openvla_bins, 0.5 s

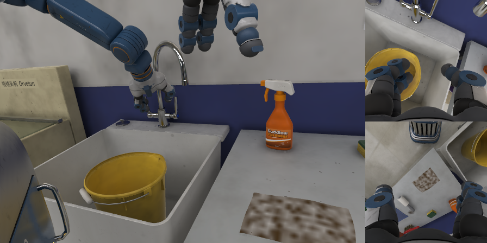R 47 -110 333, 11 93 34, -37 -28 89, 115, tips 0 -72 116, 15 70 117, -15 70 117. L -85 -67 789, 21 56 80, 96 -26 -8, 52, tips 0 38 116, 15 -37 118, -15 -36 118. Camera 1243, -11 -93 -34

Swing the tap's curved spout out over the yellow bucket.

128 128 128 128 128 128 255 128 128 128 128 128 128 128 128 128 194 70 132 169 97 145 115 128 128 128 128 128 128 128 128 128
